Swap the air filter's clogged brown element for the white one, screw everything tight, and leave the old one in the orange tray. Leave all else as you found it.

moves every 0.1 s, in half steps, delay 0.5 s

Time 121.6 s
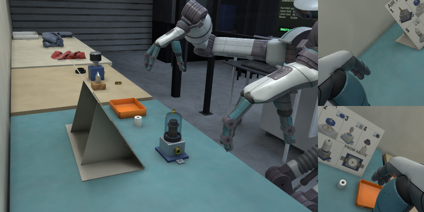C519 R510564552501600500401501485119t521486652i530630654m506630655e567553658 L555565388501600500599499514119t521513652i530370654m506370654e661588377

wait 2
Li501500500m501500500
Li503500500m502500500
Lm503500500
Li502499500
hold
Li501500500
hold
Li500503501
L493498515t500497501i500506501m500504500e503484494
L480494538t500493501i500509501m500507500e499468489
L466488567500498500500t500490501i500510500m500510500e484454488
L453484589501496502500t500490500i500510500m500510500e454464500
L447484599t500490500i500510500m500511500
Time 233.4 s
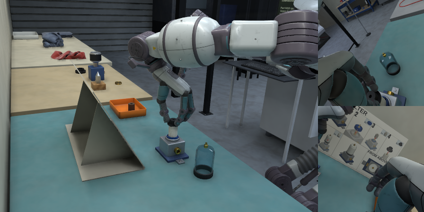C519 R516573536500600500405500469047t522525653i534592655m509591655e564553652 L515589469500600500406500533020t523464653i534425656m509422654e584516428

L502500499500422500500t500498500
L501500497500394500500e518514465
L503502496502386499500i500500499e529510450
L501500497503384501500
L502498499503384501500
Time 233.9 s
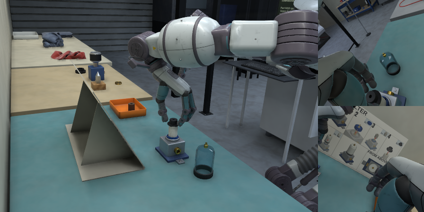C519 R516573536500600500405500469047t522525653i534592655m509591655e564553652 L515588469500600500406500533034t522470653i534416655m509416654e584516428

L504498498503384501500
L504498498504384500500e580536397
L502498499505384502500
L502500499505386502500e595502412
L501496502504390503500
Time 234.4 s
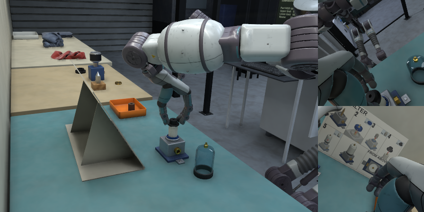C519 R516573536500600500405500469047t522525653i534592655m509591655e564553652 L515589469500600499411499454031t522468653i534416654m509416655e590518419

L504496503504394503500e587460446
L504500503504404503500
L501498502504414503500e564440479
L499500503502422504500
L499498503502430504500e535414515
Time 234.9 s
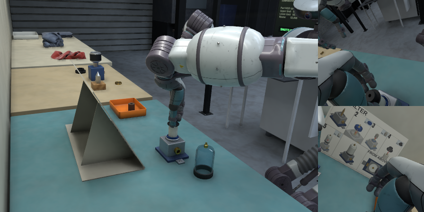C519 R516573536500600500405500469047t522525653i534592655m509591655e564553652 L516589469501600498490498401031t522468653i534416654m509416655e609522398

L501498502502436504500e525424521
L502498499499442503500e517444518
L500500500498444501500e508464514
L498500501498442501500e502482508
L498500501499440503500e495500503
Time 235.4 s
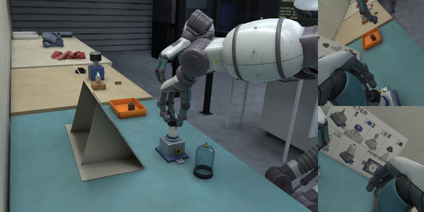C519 R516573536500600500405500469047t522525653i534592655m509591655e564553652 L516589469501600500565499424031t522468653i534416654m509416655e624509391

L498500501499438503500e487520498
L498498501499436503500e477534496
L498500501498424501500e462548501
L497500499498406501500e438566511
L497502499498392501500e418582522
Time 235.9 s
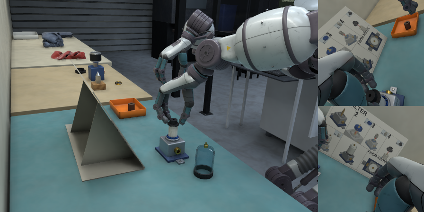C519 R516573536500600500405500469047t522525653i534592655m509591655e564553652 L516588469501600500594499465031t522468653i534416654m509416655e628497395

L497500499498388501500e409560545
L497502499499386498500
L496500502499386498500e410488590
L499500503496384497500e416480596
L498498501496384497500e426482593
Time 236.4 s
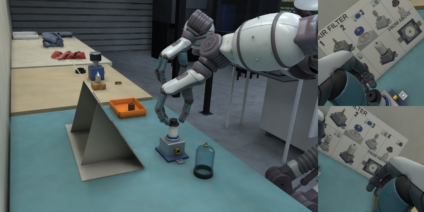C519 R516573536500600500405500469047t522525653i534592655m509591655e564553652 L516588469500600501596500527031t522468653i534416654m509416655e620506395

L500500500495386496500e436470596
L499500498498386496500i500499500e449458594
L497496499498404496500t500497500i500503500m500504500e463464577
L499496498498434496500t500496500m500505500e477474554
L501500497498456496500t500496500i500504500m500505500e487484534
